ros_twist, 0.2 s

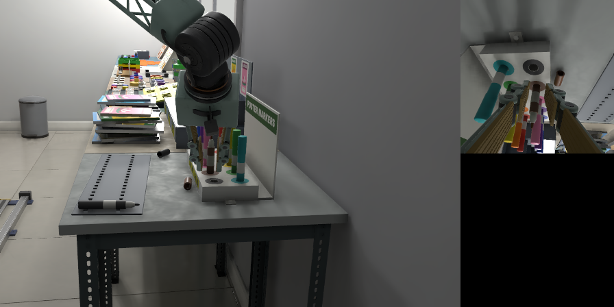R 972 -359 79, 12 60 -79, -98 19 0, 32. Base. Camera 823 -1379 388, 18 94 -27, 98 -18 4

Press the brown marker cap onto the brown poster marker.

twist: {linear: {x: -0.047, y: -0.022, z: 0.001}, angular: {x: -0.71, y: 0.16, z: 0.03}}
gripper: {position: 0.032}
cmd_vel: {linear: {x: 0.000, y: 0.000}, angular: {z: 0.00}}
